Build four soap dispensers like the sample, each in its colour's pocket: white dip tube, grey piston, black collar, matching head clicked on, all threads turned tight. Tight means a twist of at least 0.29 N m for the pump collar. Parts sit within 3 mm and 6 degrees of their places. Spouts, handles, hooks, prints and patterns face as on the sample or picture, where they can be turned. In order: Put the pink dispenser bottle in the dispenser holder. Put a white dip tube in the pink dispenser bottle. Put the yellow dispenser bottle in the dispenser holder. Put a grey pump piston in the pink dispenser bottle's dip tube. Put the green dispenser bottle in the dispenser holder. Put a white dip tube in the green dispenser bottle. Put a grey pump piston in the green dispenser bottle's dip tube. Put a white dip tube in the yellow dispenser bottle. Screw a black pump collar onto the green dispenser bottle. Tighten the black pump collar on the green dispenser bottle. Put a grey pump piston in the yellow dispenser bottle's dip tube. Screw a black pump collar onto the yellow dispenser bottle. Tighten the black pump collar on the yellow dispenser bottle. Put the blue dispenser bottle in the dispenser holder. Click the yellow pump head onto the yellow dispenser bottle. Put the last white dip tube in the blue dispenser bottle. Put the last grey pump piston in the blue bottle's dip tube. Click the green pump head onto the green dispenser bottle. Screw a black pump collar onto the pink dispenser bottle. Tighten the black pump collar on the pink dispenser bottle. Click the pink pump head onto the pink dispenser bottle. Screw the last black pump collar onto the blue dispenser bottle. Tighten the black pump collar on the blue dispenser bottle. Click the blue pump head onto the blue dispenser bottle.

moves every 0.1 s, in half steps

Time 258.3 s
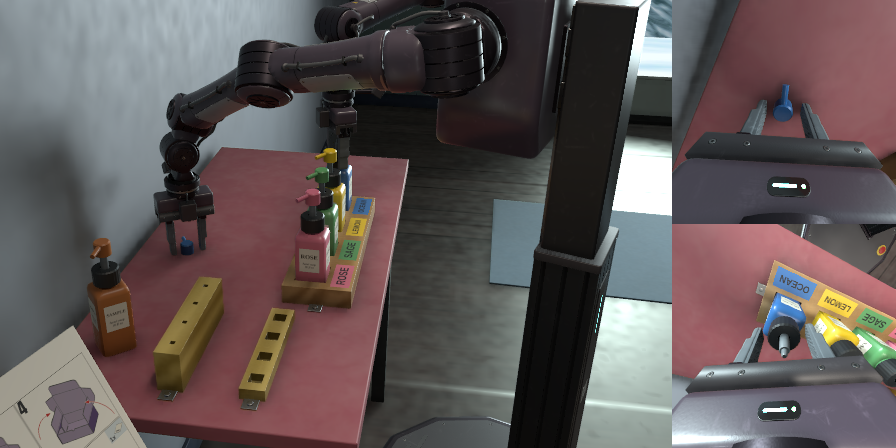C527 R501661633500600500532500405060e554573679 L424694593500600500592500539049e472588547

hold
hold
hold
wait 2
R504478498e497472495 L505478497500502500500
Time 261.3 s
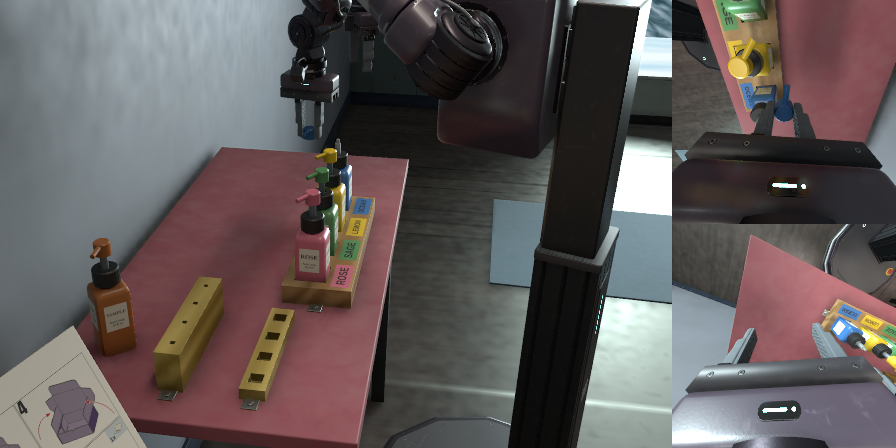C527 R514623692500600500532500405080e587542684 L488641625500600500409500541026e492531558

L558484526499562498500e522502527
L542498518499542498500e511512524
L525508511500526500500e501518517
L511510504502514499500e496516511
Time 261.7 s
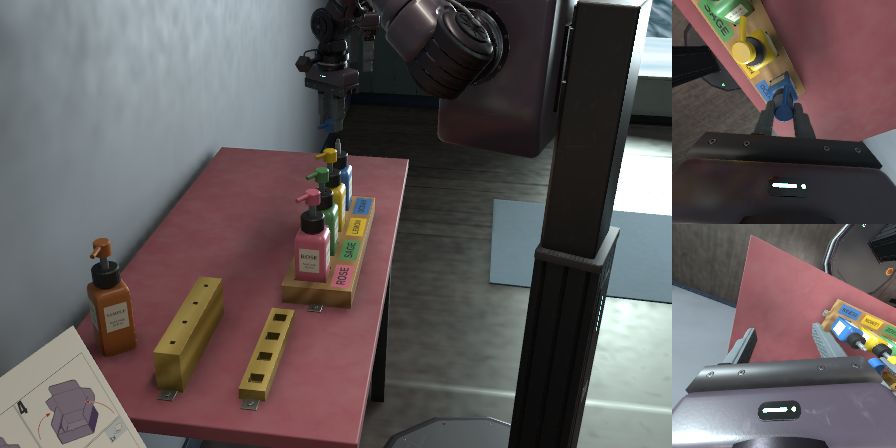C527 R514623692500600500532500405080e586542684 L497641630500600499429500570026e495532562

L504508498502508499500e499510507
Le501506506
hold
hold
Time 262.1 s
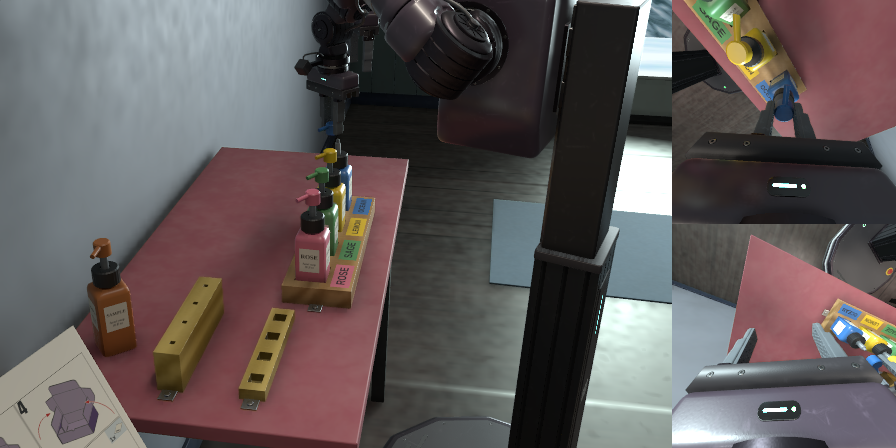C527 R514623692500600500532500405080e587542684 L498642630500600500431500573026e494533562

hold
L501500497
hold
R499498494
hold
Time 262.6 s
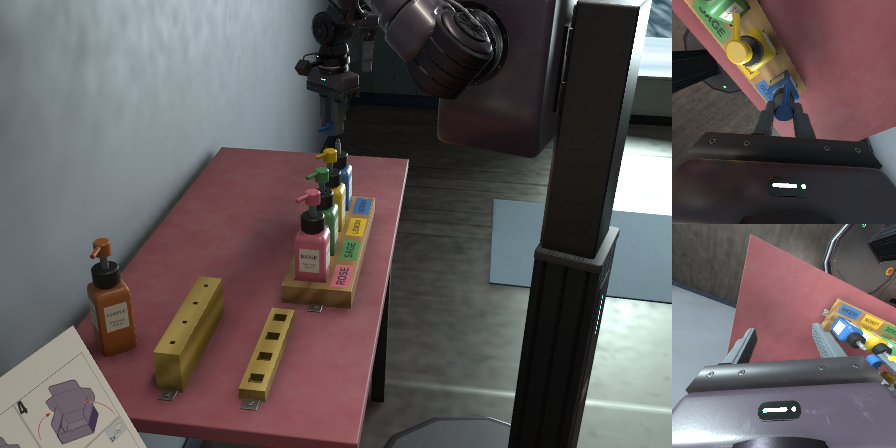C527 R514623692500600500532500405080e586542684 L498642630501600500431500573026e494533562

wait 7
L500498496
hold
hold
hold
L506502504501502502500
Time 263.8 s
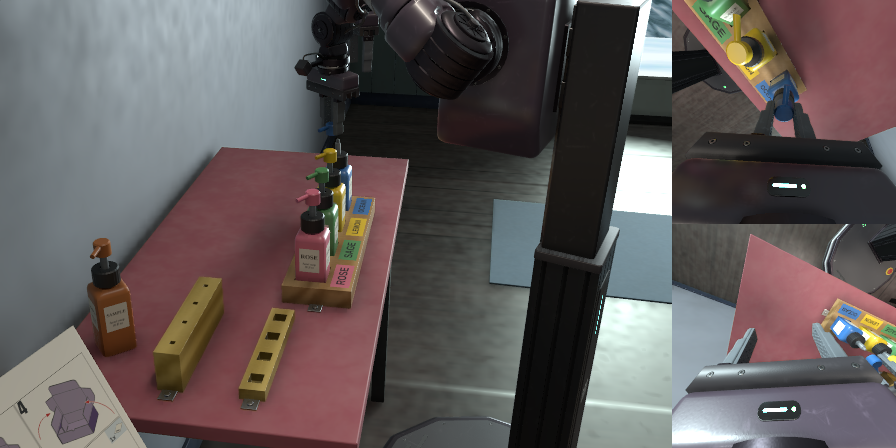C527 R514623692500600500532500405080e586542684 L498642630501600500431500573026e494533562

L513506509
L516506510
L515504508e500520515
L509506505e494522511
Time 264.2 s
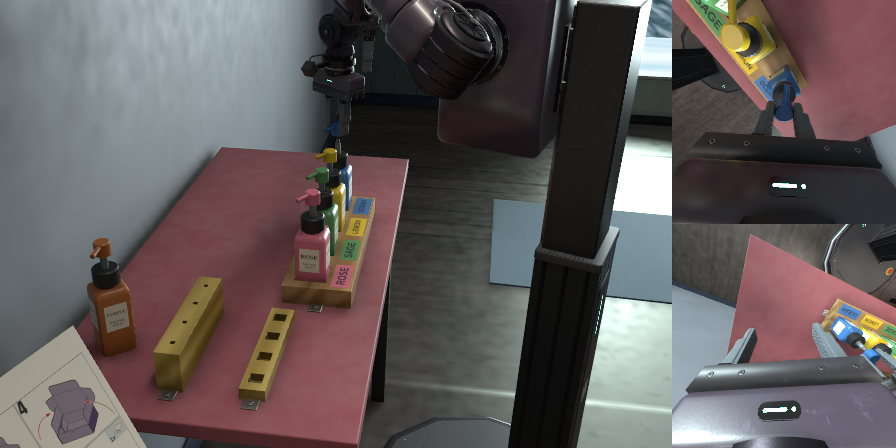C527 R514623692500600500532500405080e586542684 L501643633500600500432500573026e495535565

L502508499e493520508
L500510496e495516509
L500512496e498516510
L501514497e495518509
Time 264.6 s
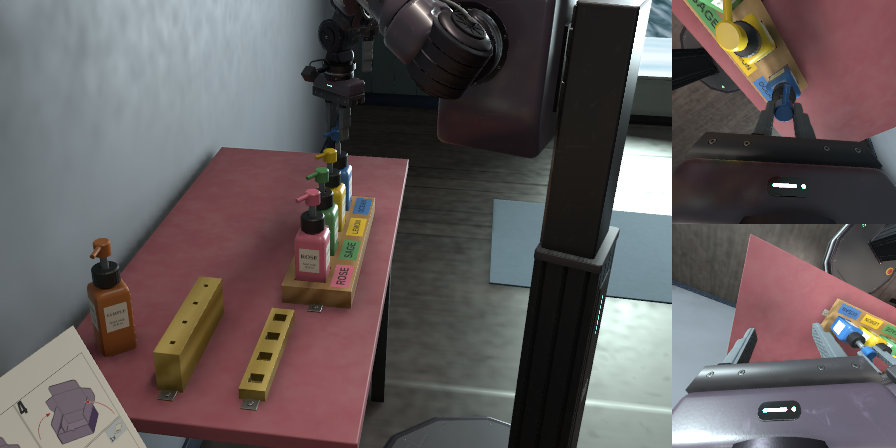C527 R513623692500600500532500405080e586542684 L500646633500600500432500573026e494538566

R503498496 L503514496e493522510
L501514497e493522508
L500518496e493524508
L500518496e495520509
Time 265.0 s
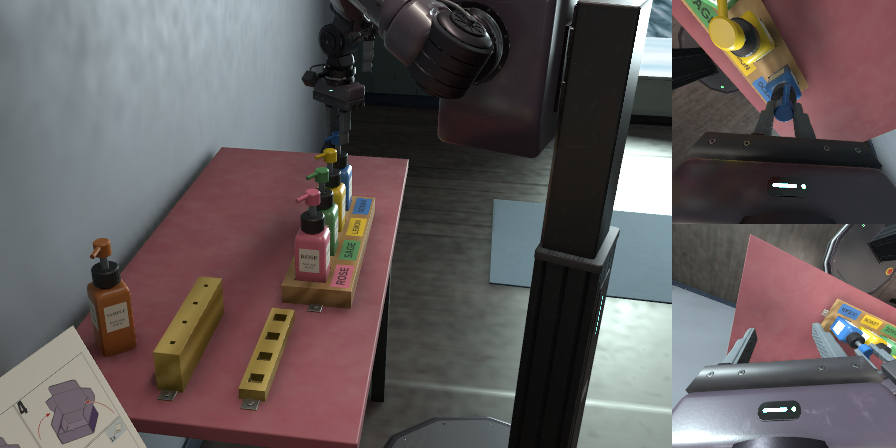C527 R514623692500600500532500405080e586542684 L501648633500600500432500573026e492541566

L500522496e498518510
Le500518509
hold
hold
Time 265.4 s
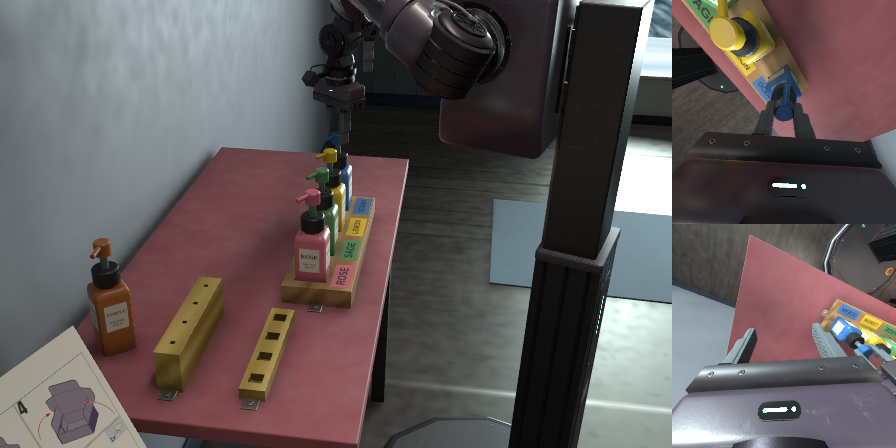C527 R514623691500600500532500405080e586542684 L501648633500600500432499573026e492542566

hold
L500512496
L500502496500500500518
L500500496
hold
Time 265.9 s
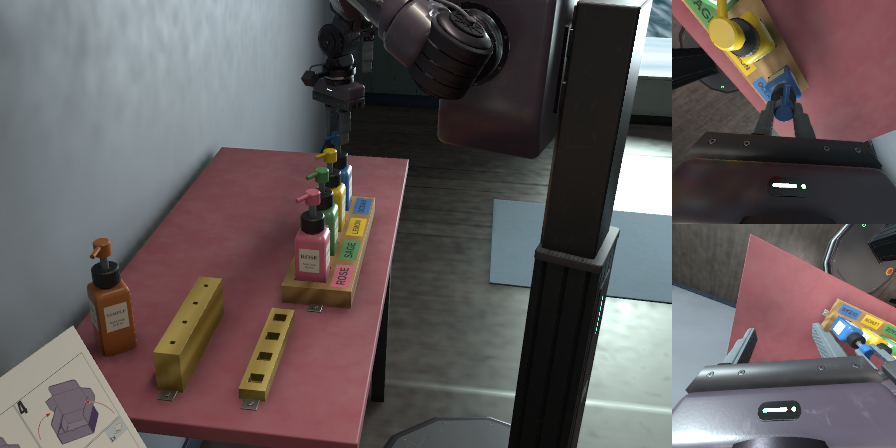C527 R513624692500600500532500405080e586542684 L500648633500600500432500573027e492542566

hold
hold
L503496496
L501494497
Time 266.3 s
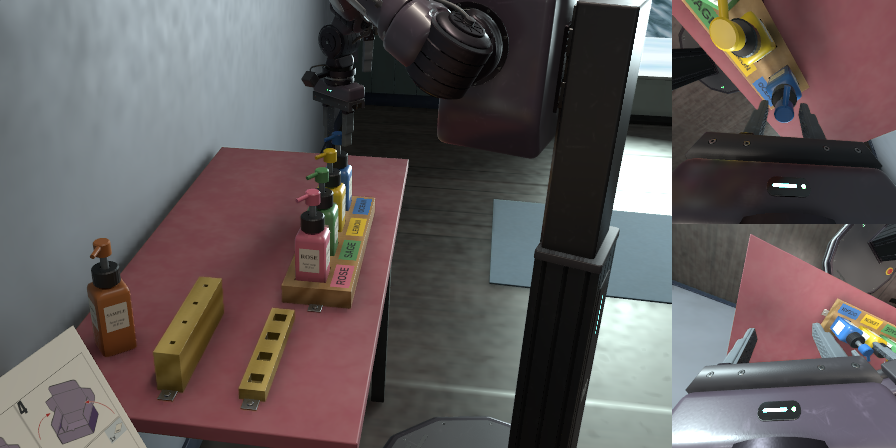C527 R514623692500600500532500405080e586542684 L501648633500600500432500573044e491542566

L501482497
L498464496
L487442495
L469430495500500500536
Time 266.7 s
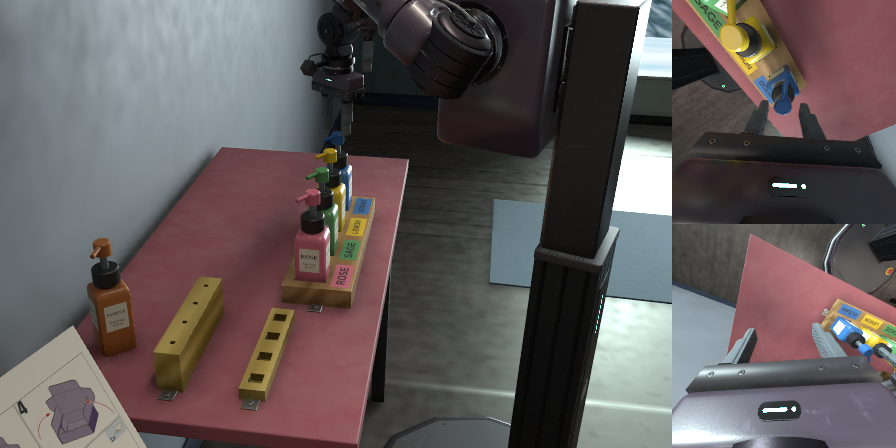C527 R514623692500600500532500405080e586542684 L499641633500600500432500573044e492537563

L438438496
L412456497
L399474496
L399484496
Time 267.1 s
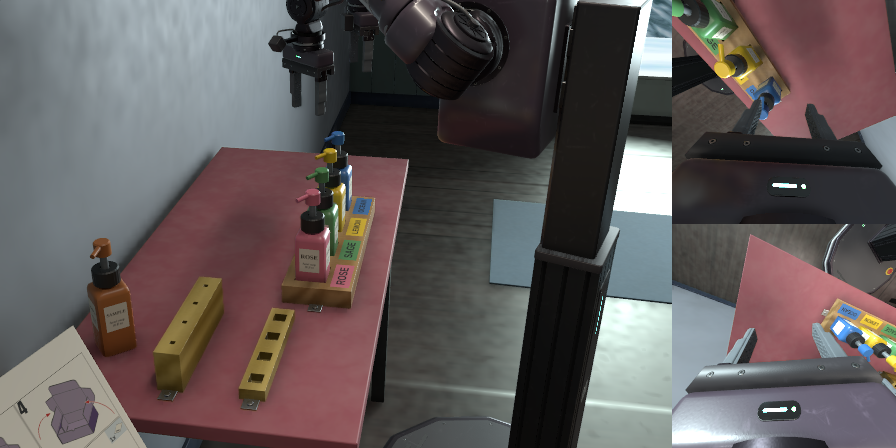C527 R514623692500600500532500405080e586542684 L482631633500600500432500573071e491534560

L413488494
L431490495
L454494497e495520513
L472496497e494522511
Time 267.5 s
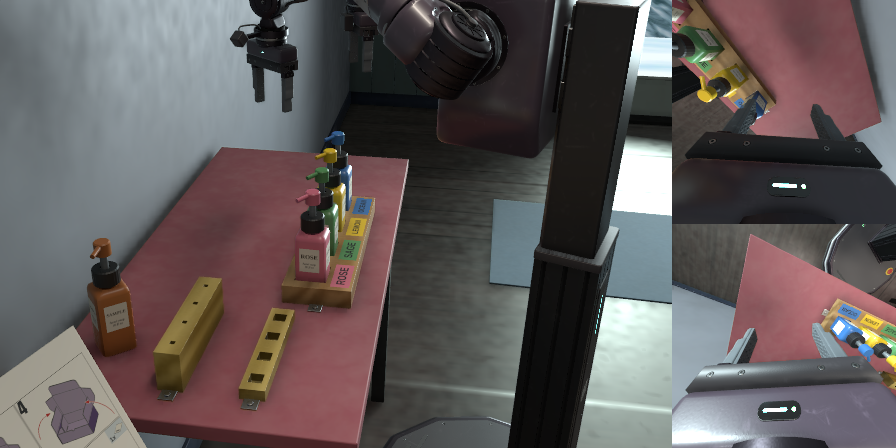C527 R514623692500600500532500405080e587542684 L466629632500600500432500573080e490536560

L482498495
L491500495
L498500496
hold
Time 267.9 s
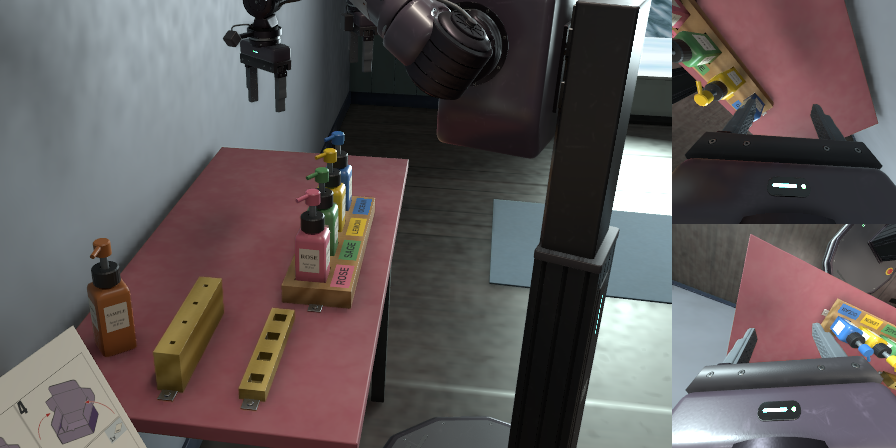C527 R514623692500600500532500405080e587542684 L463629632500600500432500573080e490537561

L500498496
hold
hold
hold
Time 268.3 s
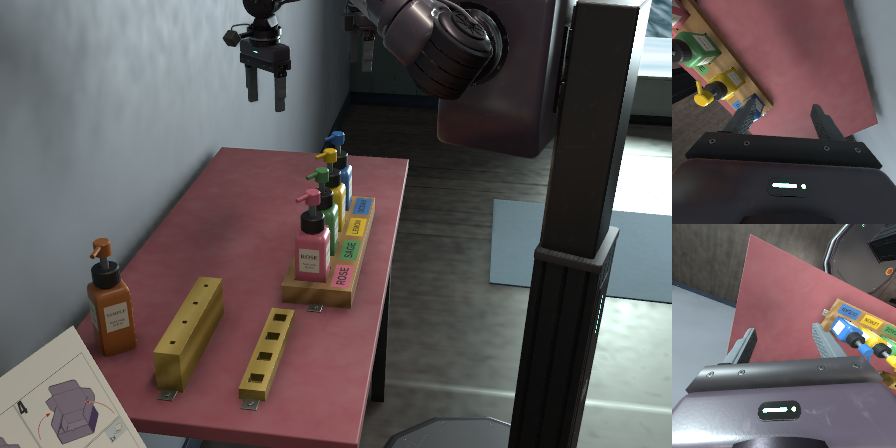C527 R514623692500600500532500405080e587542684 L463629632500600500432500573080e490537561

hold
hold
hold
hold
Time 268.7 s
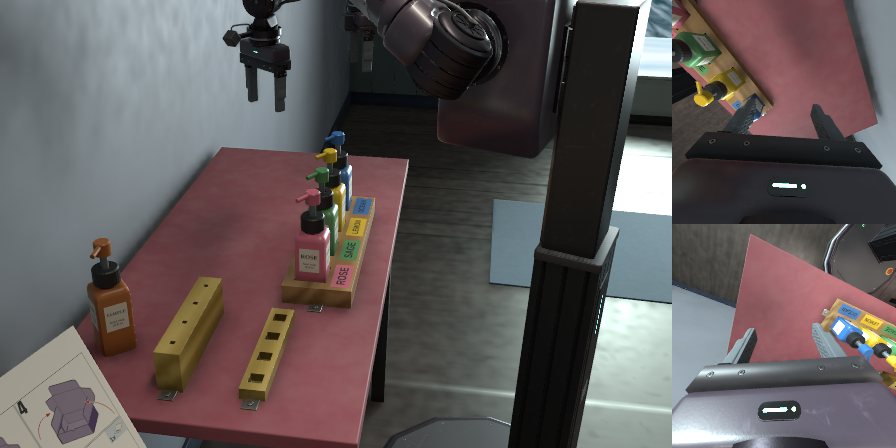C527 R514623692500600500532500405080e587542684 L463629632500600500432500573080e490537561

done
